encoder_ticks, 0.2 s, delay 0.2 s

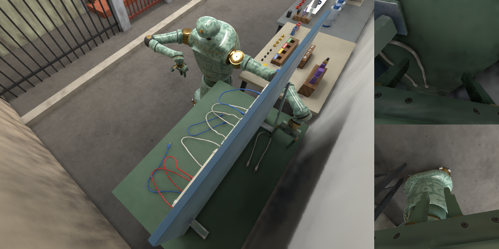R joints 117 42 -100 144 124 -97 131, 345 -141 757, -14 1 -99, -1 -100 -1, 30. L joints 83 93 -60 46 143 -82 148, 465 780 834, 59 -3 -81, 6 100 1, 104. Torso joints 107. Base. Camera 1156 698 1859, -35 -37 -86, -66 75 -6
3383,2524,912,3689,3464,942,3539,30,2994,3110,1371,2570,3669,1111,3734,104,107,0,0,2048

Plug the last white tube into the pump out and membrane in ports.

3383,2524,912,3689,3463,942,3540,30,3002,3062,1396,2520,3661,1043,3699,104,107,0,0,2048
